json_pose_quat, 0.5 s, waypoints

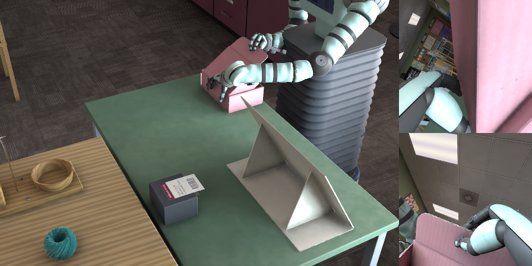R 389 16 988, 78 58 -22, 27 0 96, 0, tips 13 35 104, 18 45 106, 2 43 105. L 571 43 853, 18 -21 -96, 0 98 -21, 70, tips 13 2 104, 18 -80 105, 3 -80 105. Base. Camera 1384 1523 1901, -36 -72 -59, -89 45 0
{"right": {"position": [0.389, 0.016, 0.988], "rotation": [0.232, 0.407, 0.667, 0.580], "gripper": 0.000, "thumb": [0.013, 0.035, 0.104], "index": [0.018, 0.045, 0.106], "middle": [0.002, 0.043, 0.105]}, "left": {"position": [0.571, 0.043, 0.853], "rotation": [0.088, -0.008, 0.991, -0.105], "gripper": 0.070, "thumb": [0.013, 0.002, 0.104], "index": [0.018, -0.080, 0.105], "middle": [0.003, -0.080, 0.105]}, "base": [0.000, 0.000, 0.000]}

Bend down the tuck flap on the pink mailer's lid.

{"right": {"position": [0.403, 0.016, 0.957], "rotation": [0.324, 0.319, 0.628, 0.631], "thumb": [0.015, 0.059, 0.091], "index": [0.016, 0.025, 0.096], "middle": [0.004, 0.035, 0.100]}, "left": {"index": [0.018, -0.080, 0.106], "middle": [0.003, -0.081, 0.105]}}
